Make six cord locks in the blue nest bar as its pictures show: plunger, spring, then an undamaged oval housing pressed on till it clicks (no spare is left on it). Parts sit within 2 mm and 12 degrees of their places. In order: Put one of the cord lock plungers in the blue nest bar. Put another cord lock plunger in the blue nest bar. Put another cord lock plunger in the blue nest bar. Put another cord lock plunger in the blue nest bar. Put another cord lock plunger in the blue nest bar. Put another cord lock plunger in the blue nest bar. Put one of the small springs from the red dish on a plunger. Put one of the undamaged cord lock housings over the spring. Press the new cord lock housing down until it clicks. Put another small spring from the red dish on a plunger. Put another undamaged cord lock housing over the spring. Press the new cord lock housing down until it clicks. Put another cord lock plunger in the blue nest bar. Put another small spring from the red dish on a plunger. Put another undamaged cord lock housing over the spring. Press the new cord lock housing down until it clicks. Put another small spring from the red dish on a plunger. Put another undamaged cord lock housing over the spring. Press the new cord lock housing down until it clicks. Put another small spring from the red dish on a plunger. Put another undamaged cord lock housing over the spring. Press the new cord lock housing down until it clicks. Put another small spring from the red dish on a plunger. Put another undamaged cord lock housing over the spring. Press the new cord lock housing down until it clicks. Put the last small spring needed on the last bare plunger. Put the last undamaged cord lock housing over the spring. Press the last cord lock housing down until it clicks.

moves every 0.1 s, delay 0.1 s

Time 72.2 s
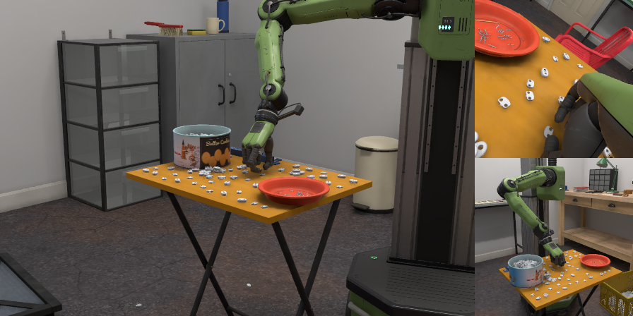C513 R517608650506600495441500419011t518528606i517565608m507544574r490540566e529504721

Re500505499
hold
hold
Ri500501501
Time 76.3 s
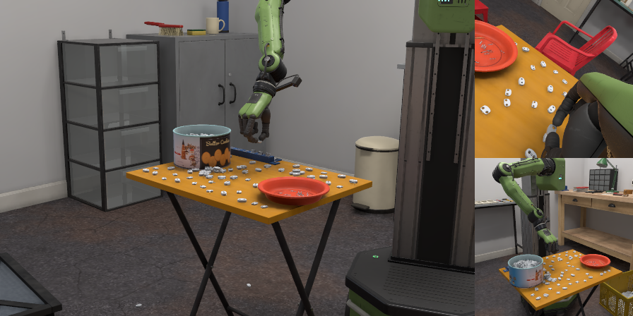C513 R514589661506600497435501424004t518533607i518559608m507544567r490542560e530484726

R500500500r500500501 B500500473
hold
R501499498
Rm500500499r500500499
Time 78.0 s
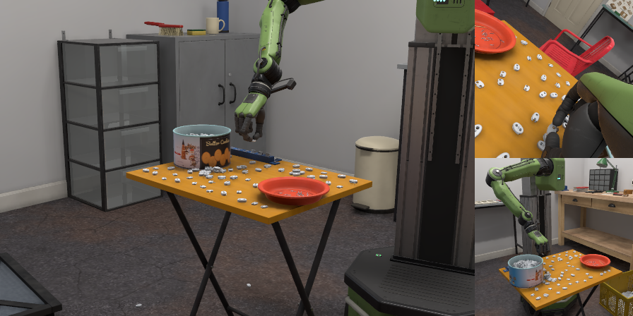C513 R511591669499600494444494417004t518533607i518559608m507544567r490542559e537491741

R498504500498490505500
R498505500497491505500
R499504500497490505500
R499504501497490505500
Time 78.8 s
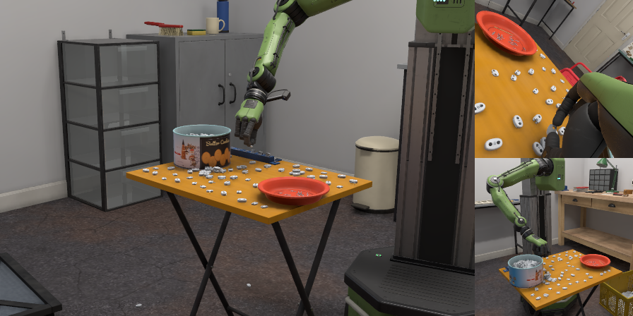C513 R509595670487598484473481406004t518533607i518559608m507544567r490542559e544501746

R499504502497490507500
R499504503497490507500
R499504503496490507500
R499503503496490508500
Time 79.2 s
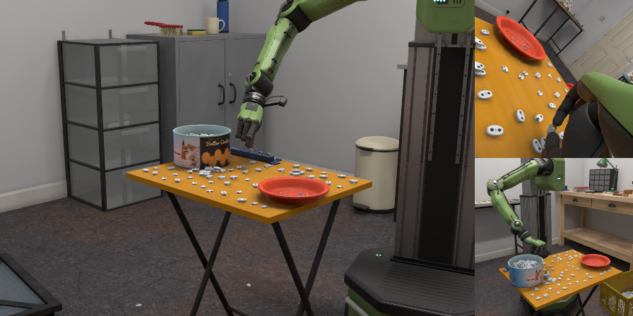C513 R508596671480595478489475404004t518533607i518559608m507544567r490542559e547505748

R500503504496490508500
R500503505496490508500
R500503505496490509500
R500502506496490509500
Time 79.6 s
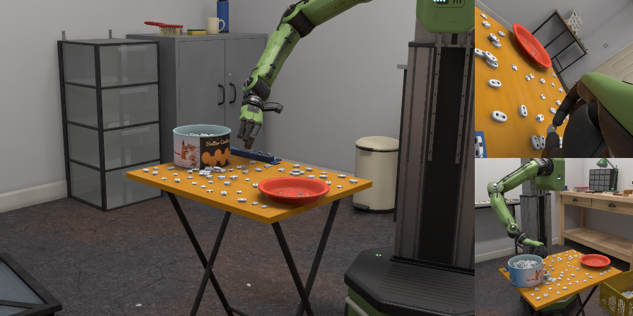C513 R507597672472591468507469405004t518533607i518559608m507544567r490542559e549509748

R500501507495490509500
R500501507495491510500
R500501507495491510500
R500500508495491510500
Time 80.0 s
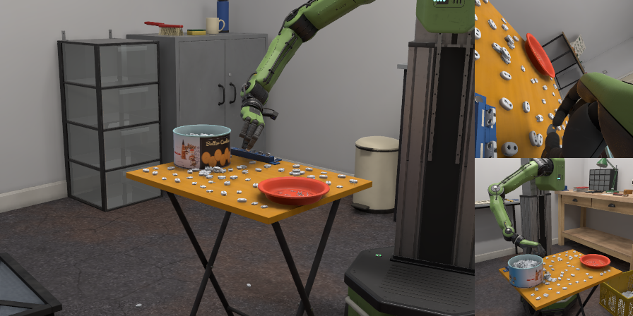C513 R507598674465584458525465410004t518533607i518559608m507544567r490542559e552512749

R499499509495491511500
R499499509495492511500
R500499510495492511500
R500498511495493511500
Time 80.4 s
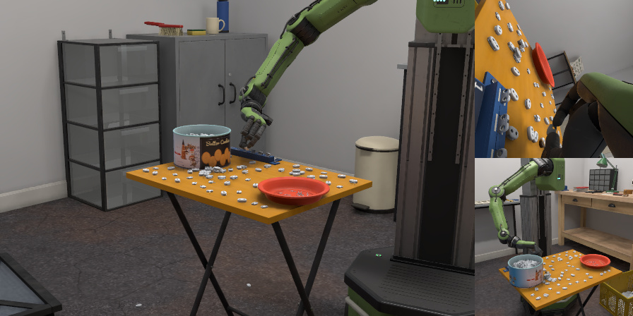C513 R507597678458574447542464417004t518533607i518559608m507544567r490542559e554515749

R499498511495493512500
R499497511495493512500
R499497511495494513500
R499497511494495513500
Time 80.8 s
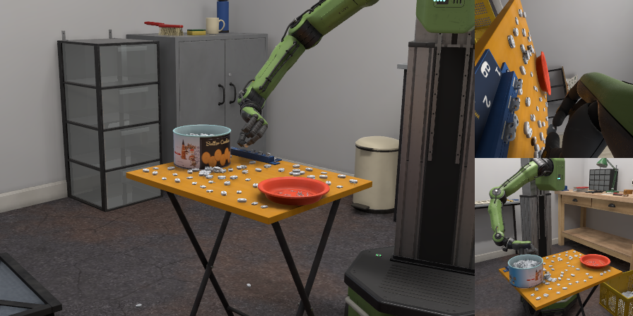C513 R506596682452562438557467424004t518533607i518559608m507544567r490542559e556518749

R498497512494496513500
R498497513495496513500
R498497513495497513500
R499498513495497514500
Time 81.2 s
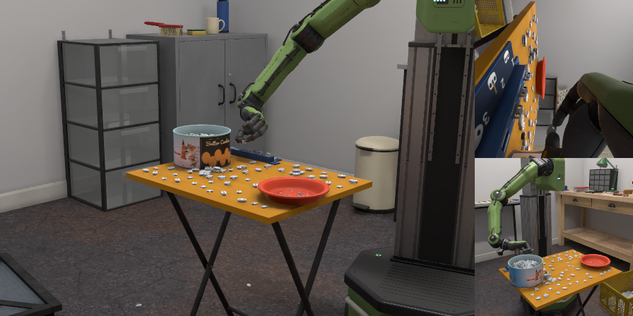C513 R505594687446547430567474431004t518533607i518559608m507544567r490542559e557521748

R500498513495498514500
R500498513495499514500
R501499514496499513500
R502501514496500513500
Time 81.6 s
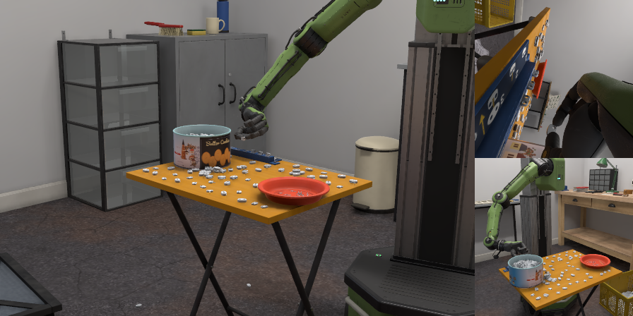C513 R505592693441530425574483435004t518533607i518559608m507544567r490542559e559524746

R503502514496501513500
R505503512497501511500
R505502510498501509500
R504502508498501507500
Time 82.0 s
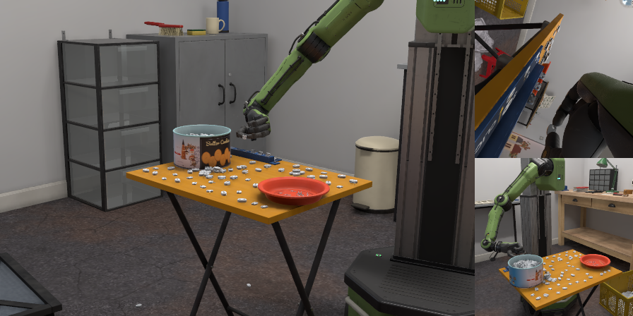C513 R506593698436515425575493435004t518533607i518559608m507544567r490542559e562528744

R503501506499501505500
hold
R501500501500500501500
hold
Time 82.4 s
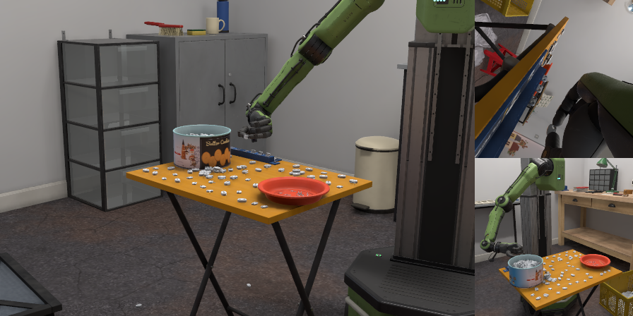C513 R507593700435510425575497434004t518533607i518559608m507544567r490542559e563530743

hold
R500501499
R500505499e500506499
R500512500e500513499
R500517500e500517499
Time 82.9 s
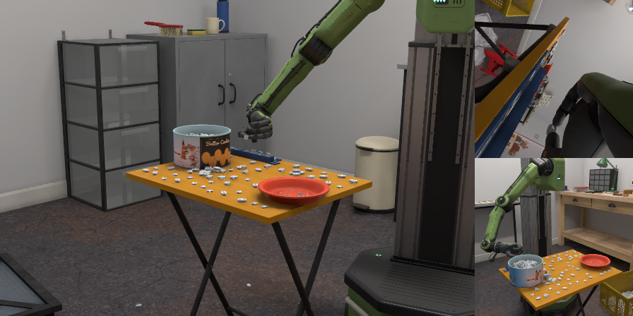C513 R507594700435510425575497434004t518533607i518559608m507544567r490542559e563531743

R499515500e500516499
R500508500
hold
hold
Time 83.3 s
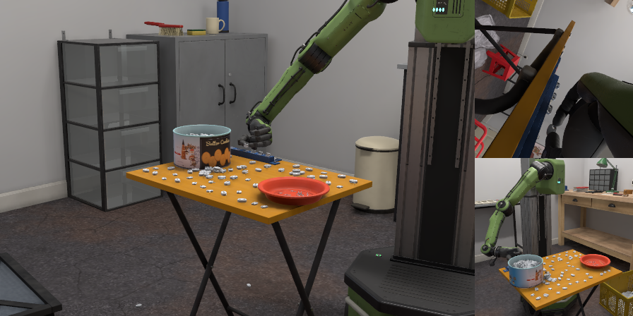C513 R507600700435510425575497434004t518533607i518559608m507544567r490542559e563537743

hold
hold
R499503499501501499500
R499505498501502499500
R499504499
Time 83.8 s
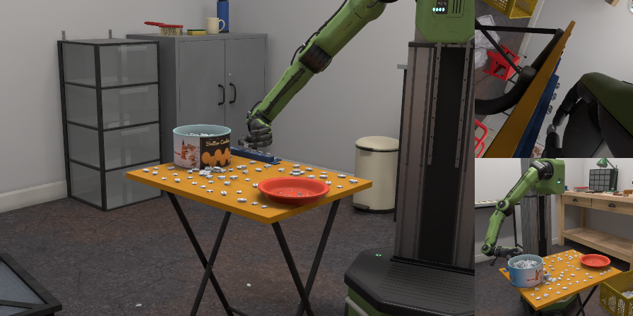C513 R507600700434511425575497434004t518533607i518559608m507544567r490542559e563536743

R500502500
hold
hold
hold
R500502500e500502501
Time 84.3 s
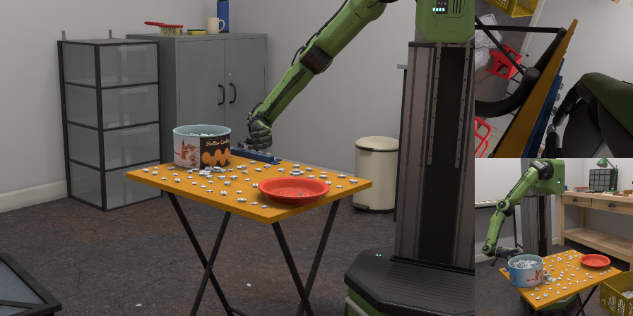C513 R507601700433511426574497433004t518533607i518559608m507544567r490542559e564537743

R500505500e500505501
R500505500
hold
hold
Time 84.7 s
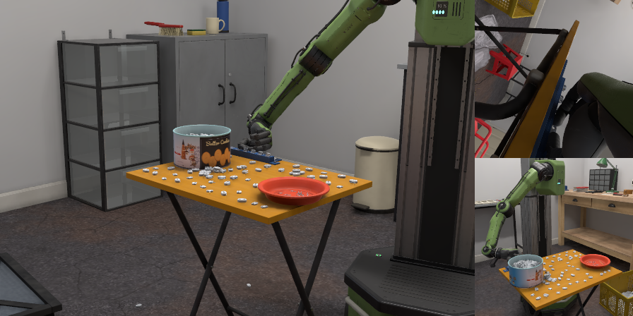C513 R507602700433511426574497433004t517533607i518559608m507544567r490542559e564539743

Rt500502499
Rr500500501
Rm500500501
Rt500501499i500498499
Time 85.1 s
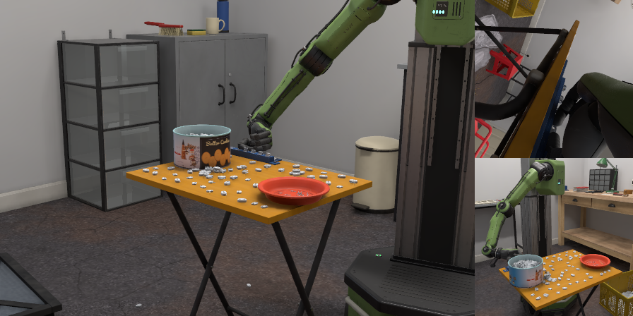C513 R507602700433511426574497433004t517533607i518559608m507544567r490542560e564538743

Rt501500500i500499500m500500499r500500499
Rt500498500i500502500m500500499r500500499
Rt500497500i500503500
Rt500497500
